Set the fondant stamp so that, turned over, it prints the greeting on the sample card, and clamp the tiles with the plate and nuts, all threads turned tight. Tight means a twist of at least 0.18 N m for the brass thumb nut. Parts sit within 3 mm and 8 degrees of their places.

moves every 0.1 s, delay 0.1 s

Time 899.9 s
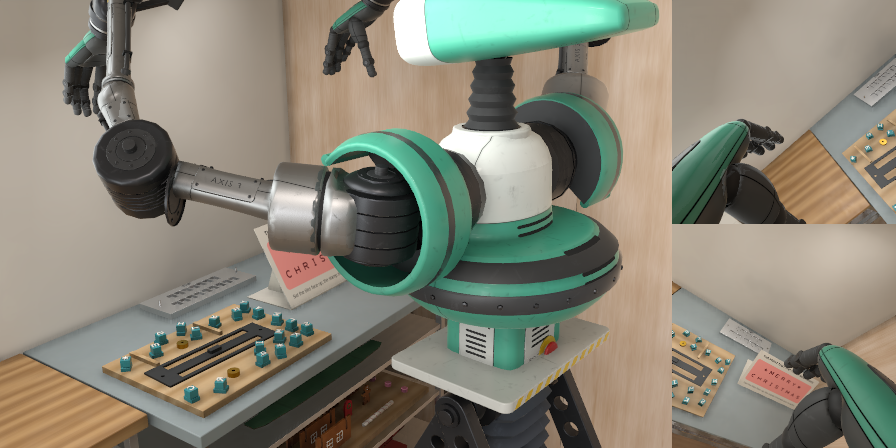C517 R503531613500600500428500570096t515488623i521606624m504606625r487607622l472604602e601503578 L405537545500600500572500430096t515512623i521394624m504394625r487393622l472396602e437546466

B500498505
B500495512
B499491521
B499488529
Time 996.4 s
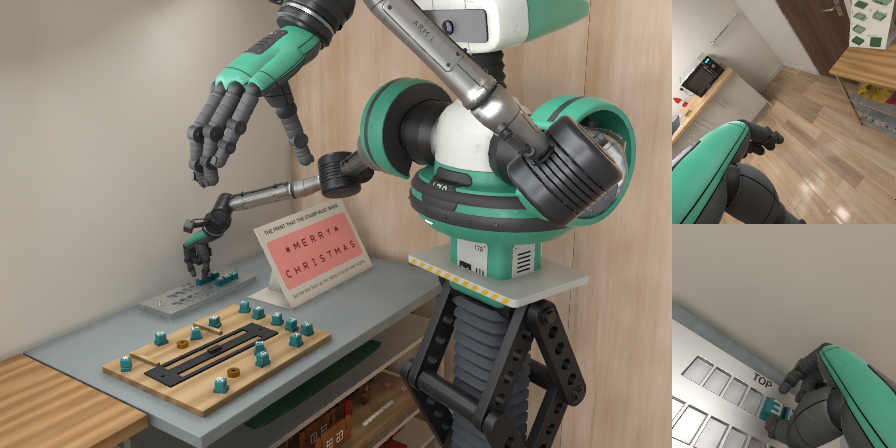C517 R399667701500600500422500562015t516526624i515568625m507544574r490540566l479539560e496595661 L476537433500600500584500554096t515512623i521394624m504394625r487393622l472396602e560546447

R520479467500492499500t499500500
R525486456500489499500
R529493450499488499500
R530497447499488500500e536506507
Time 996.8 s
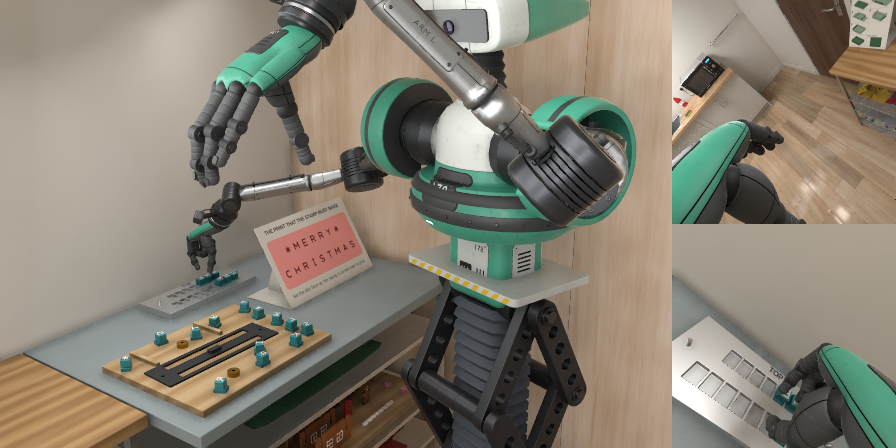C517 R406659687500600501415500552015t515526624i515568625m507544574r490540566l479539560e509594668 L476537434500600500584500554096t515512623i521394624m504394625r487393622l472396602e560546447

R530499447499489499500e532504505
R530500446499488499500e528504503
R530500446499488499500e525504501
R530500446499488499500e522503500
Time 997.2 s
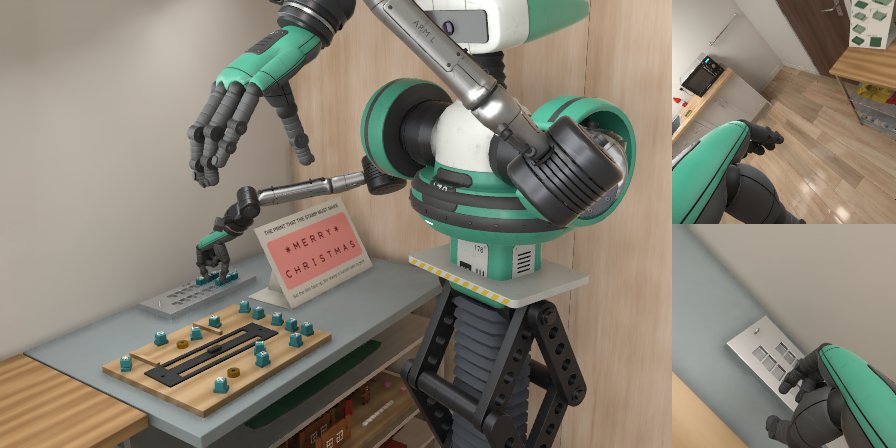C517 R417658665500600501408500538015t515526624i515568625m507544574r490540566l479539560e522596669 L476537433500600500584500554096t515512623i521394624m504394625r487393622l472396602e560546447

R530500446499488499500e519502500
R530500446499488499500e516501500
R530501446499488499500e514502499
R529499446499488499500e510502498
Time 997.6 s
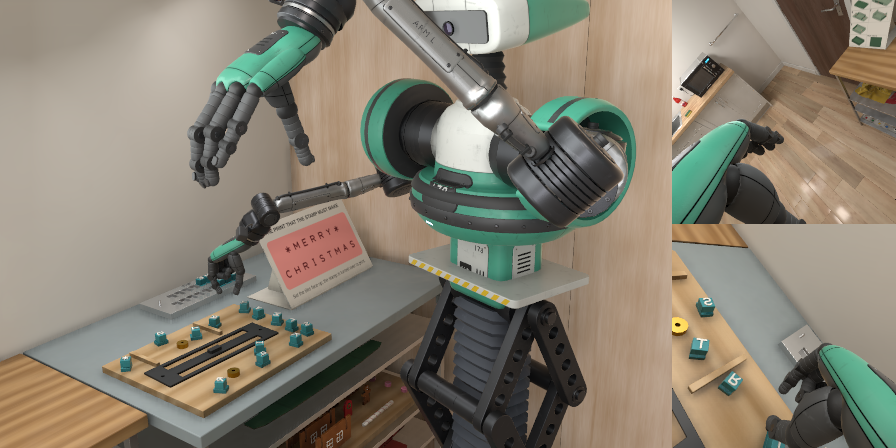C517 R429658644500600500403500523015t515526624i515568625m507544574r490540566l479539560e531597669 L476537433500600500584500554096t515512623i521394624m504394625r487393622l472396602e560546447

R529499447499488499500e507502498
R529499447499488499500e504502498
R529500448500489499500e501504498
R528501449500489499500e497505497
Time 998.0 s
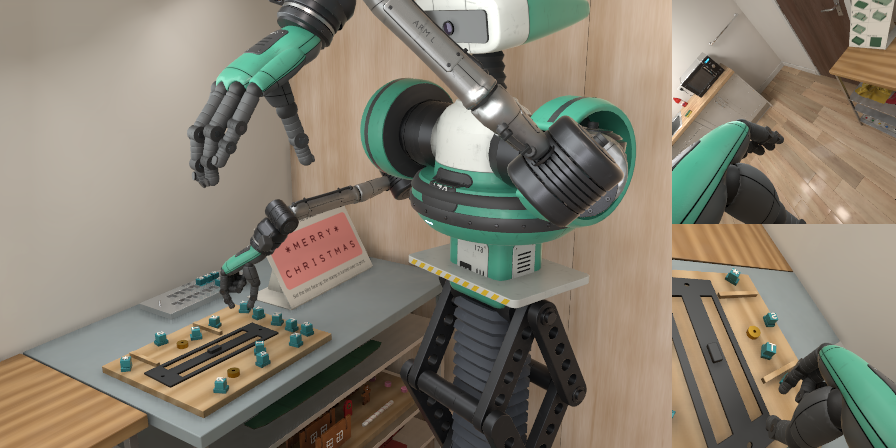C517 R440658622501600500400501507015t515526624i515568625m507544574r490540566l479539560e534598668 L476537433500600500584500554096t515512623i521394624m504394625r487393622l472396602e560546447

R525503454500490500500e495506497
R521505461499491500500
R516509471499493499500
R511513480499495499500
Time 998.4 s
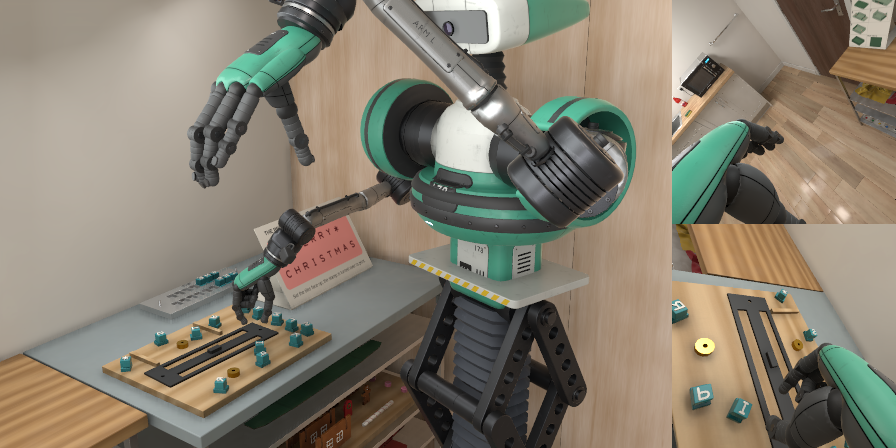C517 R449659604501600500400501494015t515526624i515568625m507544574r490540566l479539560e533600667 L476537433500600500584500554096t515512623i521394624m504394625r487393622l472396602e560546447

R507512489500496500500
R503507495500498500500
hold
hold
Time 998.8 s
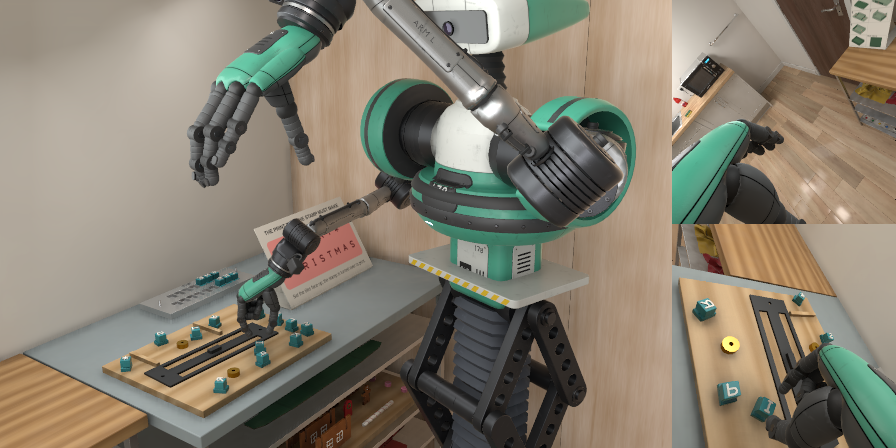C517 R451663600502600501401502489015t515526624i515568625m507544574r490540566l479539560e532602665 L476537433500600500584500554096t515512623i521394624m504394625r487393622l472396602e560546447

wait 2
R500508498500499500500
R501516497500498500500
R501519497
R501515499
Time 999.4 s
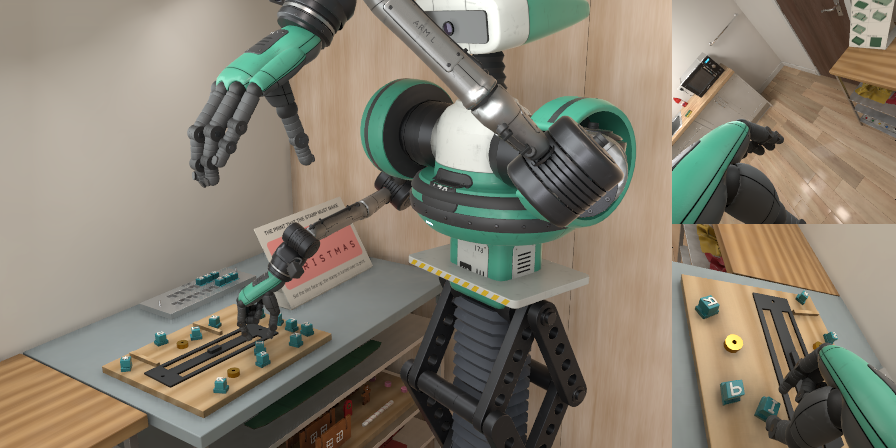C517 R451666599502600501401502488015t515526624i515568625m507544574r490540566l479539560e531603665 L476537433500600500584500554096t515512623i521394624m504394625r487393622l472396602e560546447

R500509500
hold
hold
Rt500502500i500497500
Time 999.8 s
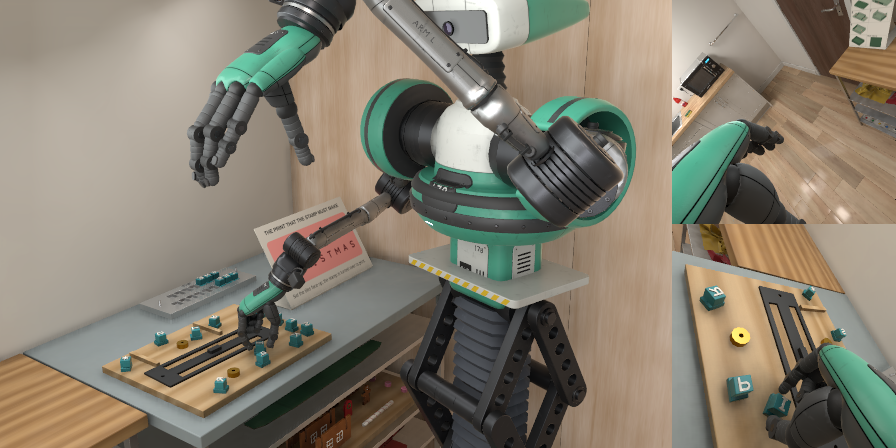C517 R451671599502600501401502488015t515526624i515568625m507544574r490540566l479539560e532605664 L476537433500600500584500554096t515512623i521394624m504394625r487393622l472396602e560546447

Rt500505500i500495500
Ri500495500
Rt500504500i500494500
Rt500504500i500494500
Ri501494500
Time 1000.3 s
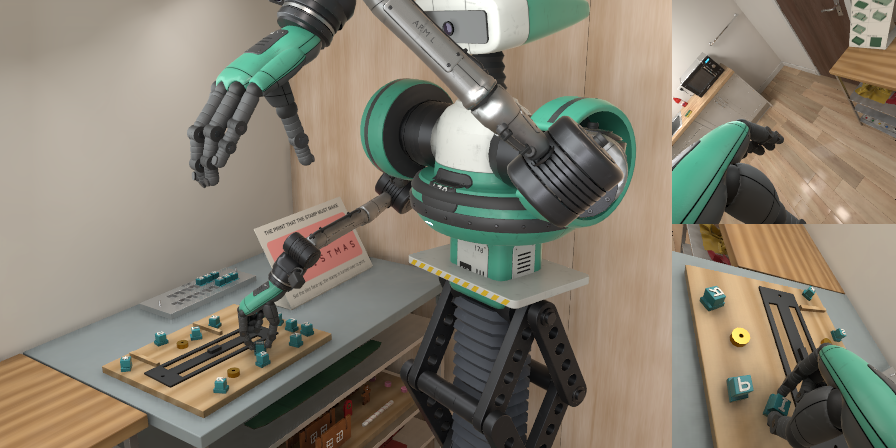C517 R451670599502600501401502488008t515531624i515563626m507544574r490540566l479539560e532605664 L476537433500600500584500554096t515512623i521394624m504394625r487393622l472396602e560546447

Rt501504499i501495498l500500499
Rt501510497i502490496m500500497r500500498l500500498
Rt502517494i503484493r500500497l501500497
Rm500500497r500500497
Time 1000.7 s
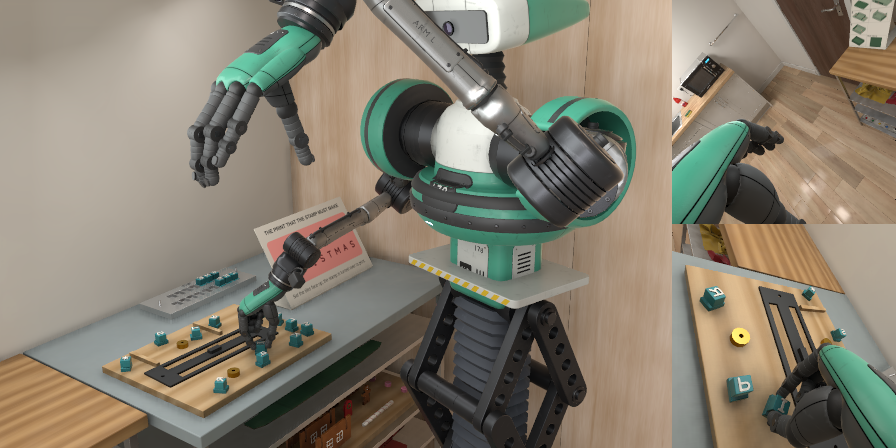C517 R451670599502600501401502488006t515531624i516560625m507544574r490540566l479539559e532605664 L476537433500600500584500554096t515512623i521394624m504394625r487393622l472396602e560546447

Rt501517494i502484494m500500497r500500497l501501497
Rm500500497r500500497
Rt502517495m500500497r500500497l500500498
Rm500500497r500500497l500500498
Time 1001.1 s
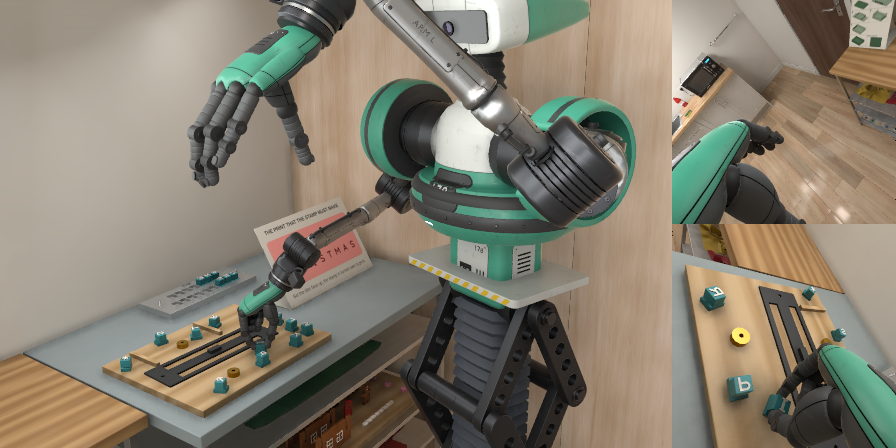C517 R451670599502600501401502488004t515532624i516560625m507544570r490540561l479540555e532605664 L476537433500600500584500554096t515512623i521394624m504394625r487393622l472396602e560546447

hold
Rm500500497r500501497l500501498
R500493500
R500480500m500500497l500501498e497491506
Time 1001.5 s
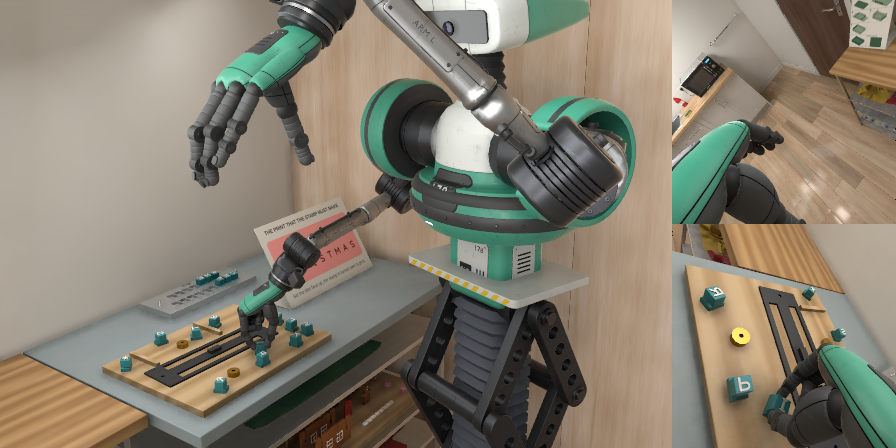C517 R451670599502600501401502488005t515532624i516560625m507544566r490540558l479540553e532605664 L476537433500600500584500554096t515512623i521394624m504394625r487393622l472396602e560546447

R497471506500501500500r499501499
R492470516500505500500
R485476529500508500500
R479484541500511500500m500501499r500502499l500501500
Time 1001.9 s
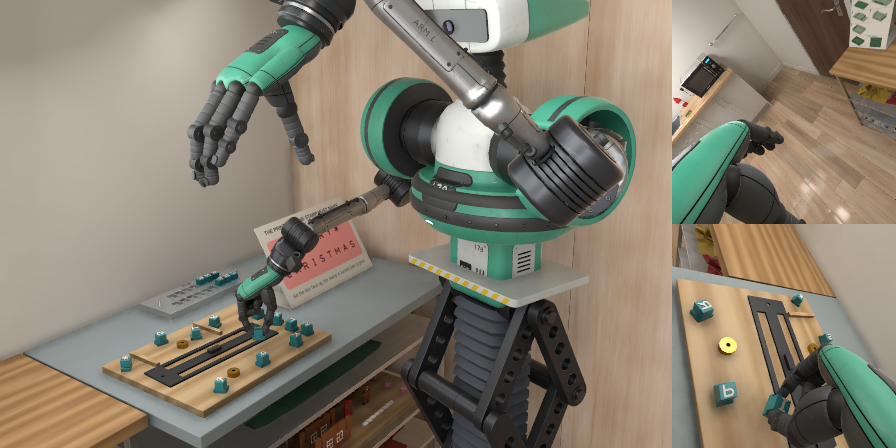C517 R450661602502600500401502490005t515532624i516560625m507544564r490542557l478541551e532601666 L476537433500600500584500554096t515512623i521394624m504394625r487393622l472396602e560546447

R475492548500512500500
R474497550500512500500e503494504
R474498550500511500500e501496503
R473499550501511500500e502507496
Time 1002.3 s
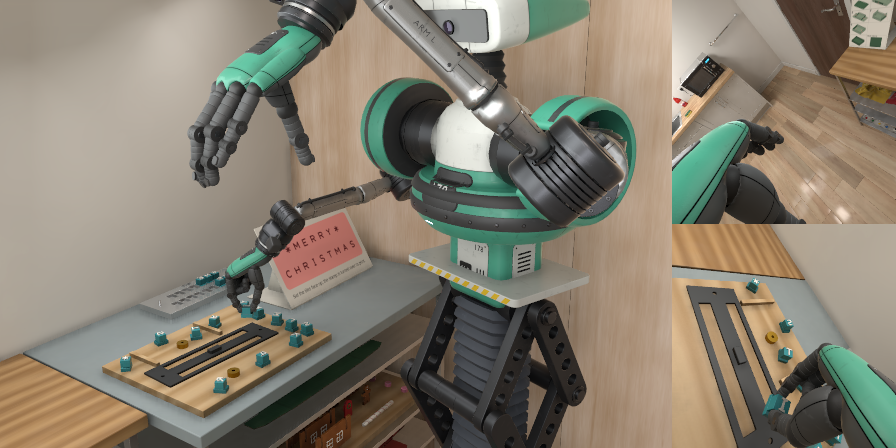C517 R441657620502600499400502506005t515532624i516560625m507545563r490543556l478542551e534598668 L476537433499600500584500554096t515512623i521394624m504394625r487393622l472396602e560546447

R474499550500512500500e501511493
R474500550500512500500
R475500551501512500500
R475499551501512501500
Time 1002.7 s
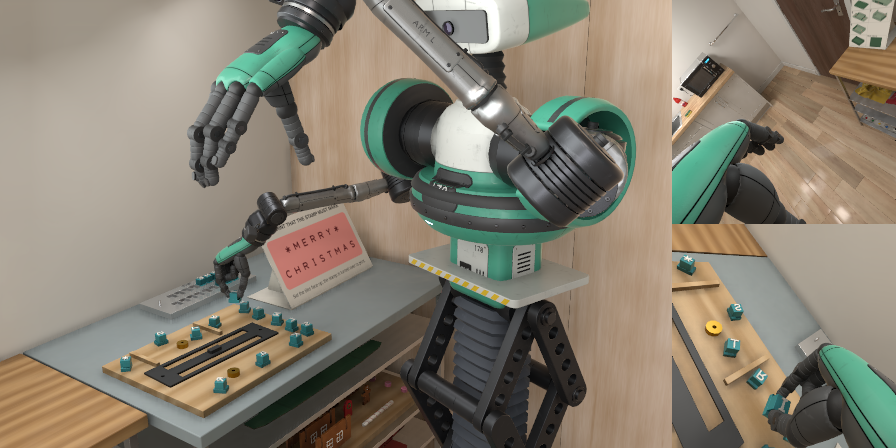C517 R431657640502600499402503521005t515532624i516560625m507545563r490543556l478542551e534600667 L476537433500600500584500554096t515512623i521394624m504394625r487393622l472396602e560546447

R475499551501512501500e486498501
R475499551501511501500e483496502
R476499551501511500500e480496502
R477499551500512500500e479496501
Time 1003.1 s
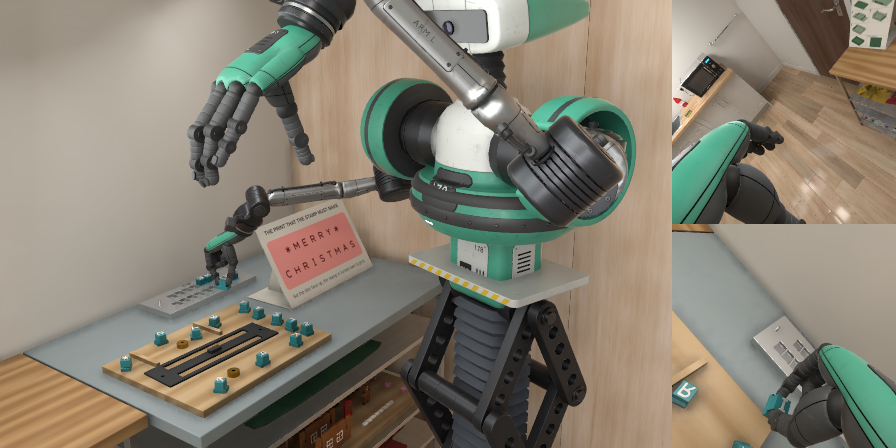C517 R422656661502600499407502537005t515532624i516560625m507545563r490543556l478542551e528599667 L476537434499600500584501554096t515512623i521394624m504394625r487393622l472396602e560546447

R478501549500512500500
R479503547501511501500
R482507541501509501500
R486511533501508501500
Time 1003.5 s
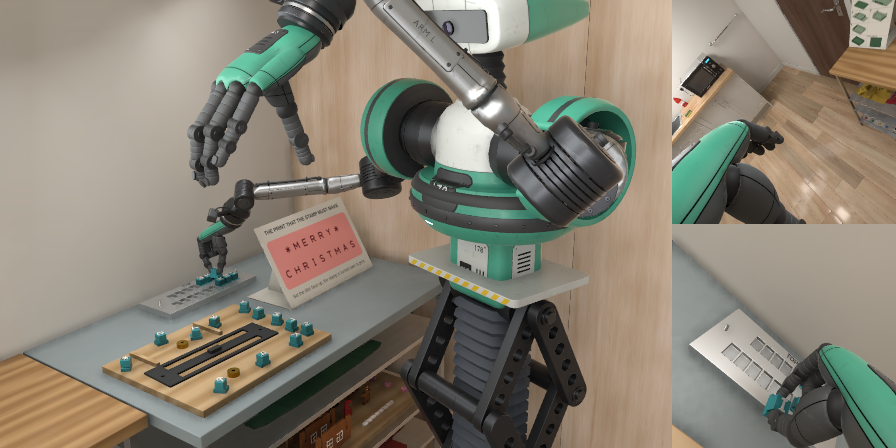C517 R414657681502600498414503551005t515532624i516560625m507545563r490543556l478542551e519598668 L476537434499600500584500554096t515512623i521394624m504394625r487393622l472396602e560546447

R490514523501506500500
R494517513501505500500
R497517506501503500500
R500516501
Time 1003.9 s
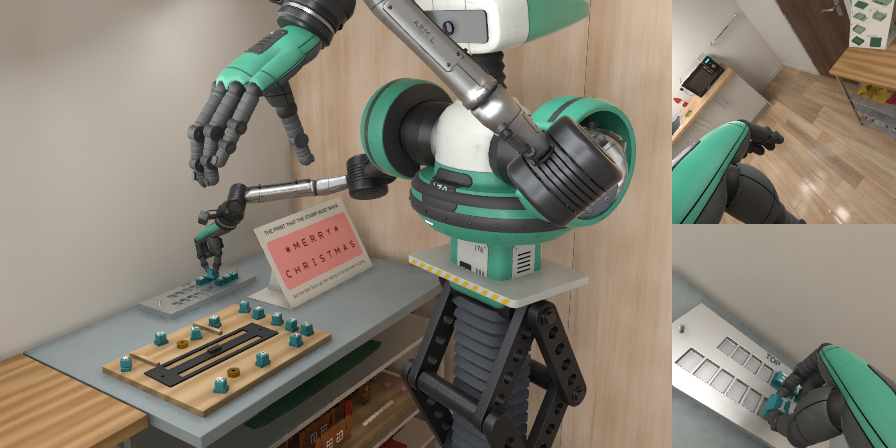C517 R409662692502600498419502559005t515532624i516560625m507545563r490543556l478542551e512598666 L476537434500600500584500554096t515512623i521394624m504394625r487393622l472396602e560546447

R500511500
hold
R500501500
hold
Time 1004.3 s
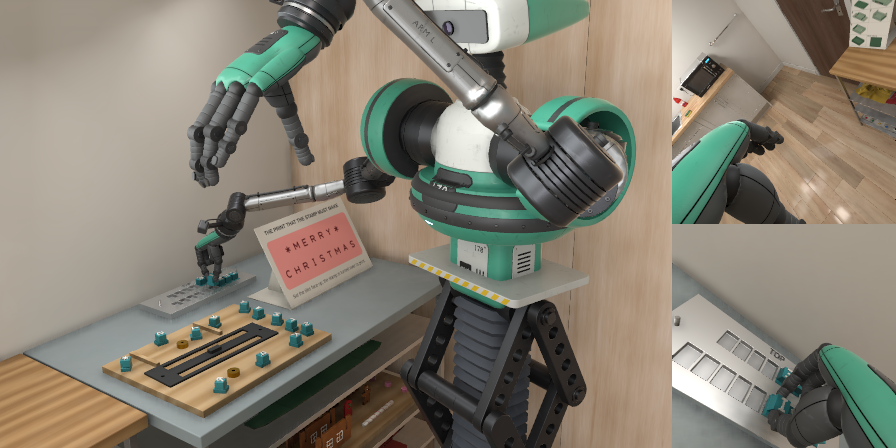C517 R409667692502600499420502560005t515532624i516560625m507545563r490543556l478542551e510600664 L476537433500600500584500554096t515512623i521394624m504394625r487393622l472396602e560546447

hold
R500503502500501500500
R499506504
R499506504
R499504503
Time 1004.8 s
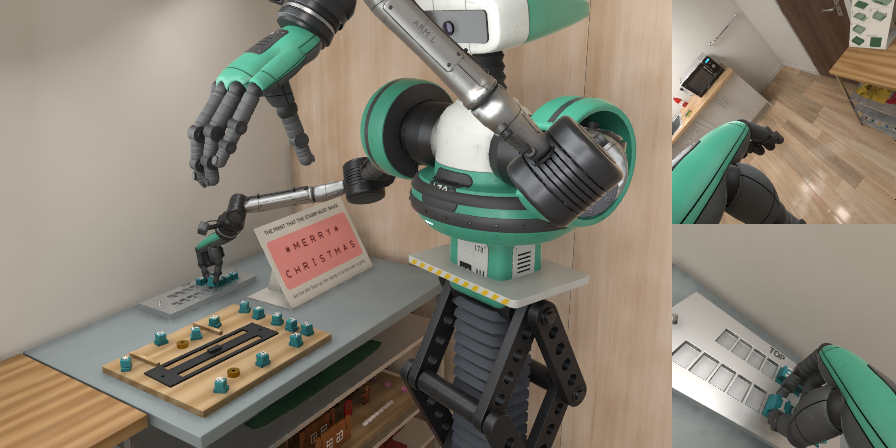C517 R409668693502600499420502560005t515532624i516560625m507545563r490543556l478542551e510600664 L476537433500600500584500554096t515512623i521394624m504394625r487393622l472396602e560546447

R500504502
R500503502
R500504501
R500504500
